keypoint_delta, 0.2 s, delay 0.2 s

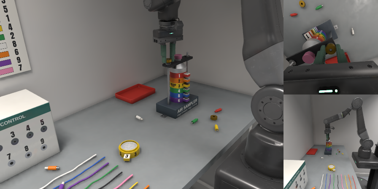R 93 273 965, 0 100 1, -90 0 -44, 27. Base. Camera 1323, -2 40 92, 100 5 0

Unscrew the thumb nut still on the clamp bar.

R500497500510500505490500496 B500500500
